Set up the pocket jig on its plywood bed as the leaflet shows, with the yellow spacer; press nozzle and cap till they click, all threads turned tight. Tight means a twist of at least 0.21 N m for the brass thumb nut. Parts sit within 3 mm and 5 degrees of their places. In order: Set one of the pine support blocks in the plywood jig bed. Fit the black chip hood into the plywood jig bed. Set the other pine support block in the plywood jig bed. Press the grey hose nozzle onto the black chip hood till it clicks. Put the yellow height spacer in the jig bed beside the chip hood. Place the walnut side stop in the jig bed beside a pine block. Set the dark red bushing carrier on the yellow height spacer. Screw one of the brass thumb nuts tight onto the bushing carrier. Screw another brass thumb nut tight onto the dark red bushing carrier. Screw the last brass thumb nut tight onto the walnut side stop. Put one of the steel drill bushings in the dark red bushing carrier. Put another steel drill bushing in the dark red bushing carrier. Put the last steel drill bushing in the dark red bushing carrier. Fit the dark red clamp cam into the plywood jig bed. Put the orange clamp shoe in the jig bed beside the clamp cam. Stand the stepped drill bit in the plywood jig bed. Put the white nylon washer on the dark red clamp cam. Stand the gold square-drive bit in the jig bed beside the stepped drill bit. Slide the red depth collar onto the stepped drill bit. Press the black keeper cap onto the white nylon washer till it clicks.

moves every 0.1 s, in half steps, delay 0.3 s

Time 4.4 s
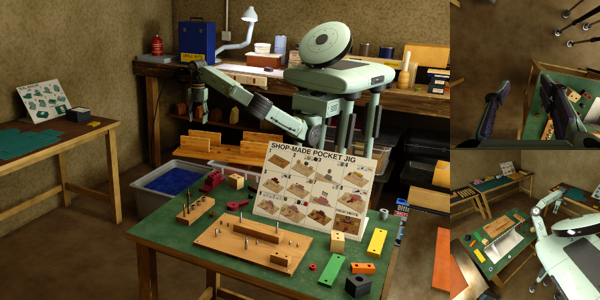C521 R468647738500600500596500471057e535615686

B524455504
B525454504
B525454505
B525454505
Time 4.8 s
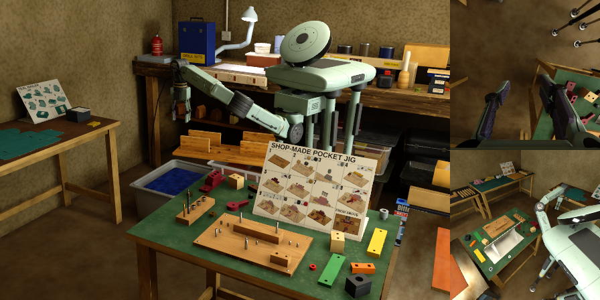C521 R444646744500600500596501472057e515615692

B525453505
B525454505
B525454505
B525454505
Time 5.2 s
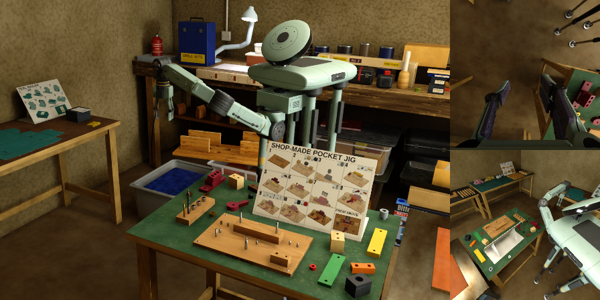C521 R423647748500600500596500474057e494615697

B525454505
B524456505
B525455505
B524456505
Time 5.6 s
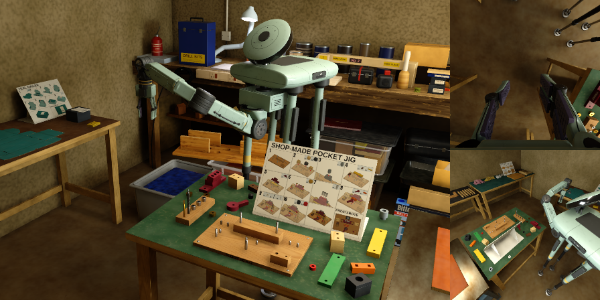C521 R404647752500600500597500475057e474615702

B524456504
B523457504
B522459504
B522460505
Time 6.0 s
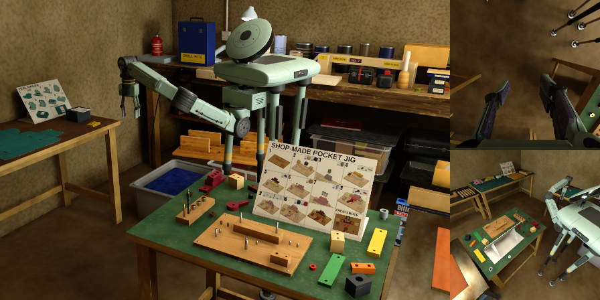C521 R381647756500600500597500476057e454615707

B521462505
B521462504
B520463504
B519464504
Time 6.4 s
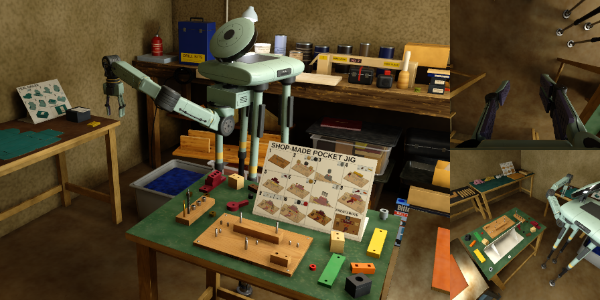C521 R365647758500600500597500478057e436615711

B518466503
R503498499 B518467503
B516470503
B515471503
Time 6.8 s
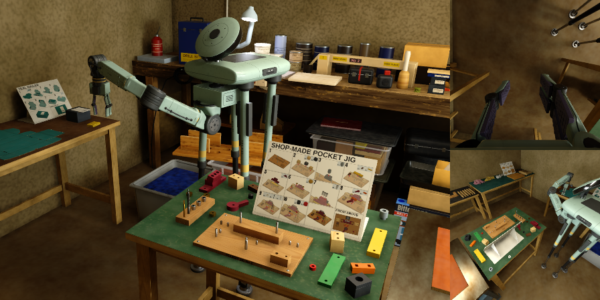C521 R349646761500600500598500479057e420615714

B515473503
B514475503
B513477503
B511478502
